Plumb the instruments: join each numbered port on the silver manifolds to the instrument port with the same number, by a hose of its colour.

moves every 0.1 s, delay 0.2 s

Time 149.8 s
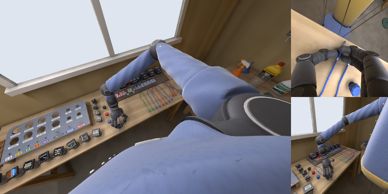C557 R450710317517588455437474426005t500484658i515508659m485514660e522583392 E476557

R500501498t500507496i500497499m500492496
Rt500508496
Ri500498500m500490496
R499500498t500509496
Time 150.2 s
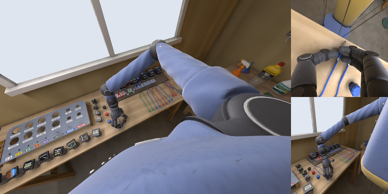C557 R450711317517588455437474426001t500486658i515505657m485514660e522583392 E476557

hold
hold
hold
hold
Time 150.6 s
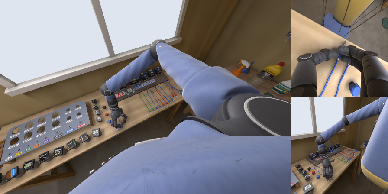C557 R449711317517588455437474426000t500487659i515504657m485514661e522583392 E476557

R500500499
hold
Rt500509495i500498500m500488495
hold
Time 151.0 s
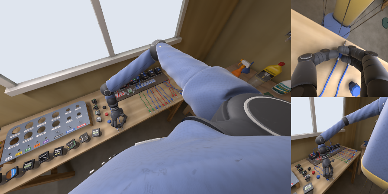C557 R449711317517588455437474426000t500487659i515504657m485515661e522583392 E476557

hold
hold
R502500499
R505500501
R510500503
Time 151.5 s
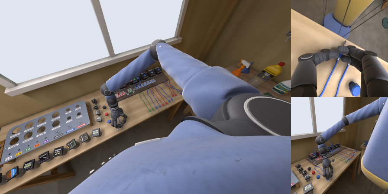C557 R449710318517588455437474426000t500487659i515502657m485515661e522583392 E476557

R512500505
R510500504
R506500502
R503500501t500509494m500486493
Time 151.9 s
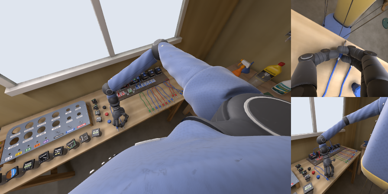C557 R452710319517588455438474426000t500488659i515502657m485515661e526582393 E476557

hold
hold
hold
Rt500505497m500493497
